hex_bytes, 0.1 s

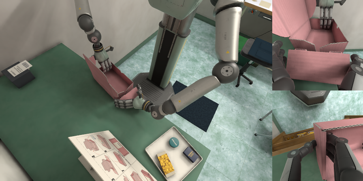R -157 765 662, 17 97 -16, 67 -23 -70, 3, tips 0 -10 142, 23 11 146, 0 11 146, -23 11 145. L -8 762 471, -73 26 63, 67 8 74, 126, tips 0 96 131, 23 -92 135, 0 -92 135, -23 -92 135. Base. Camera 1577, 6 84 54, 100 -7 0

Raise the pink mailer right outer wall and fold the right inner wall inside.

800800800800800800FFE8008008008008008008008008008008008008088087777DE7F07F8000800800800800800800800800800800800800800800800
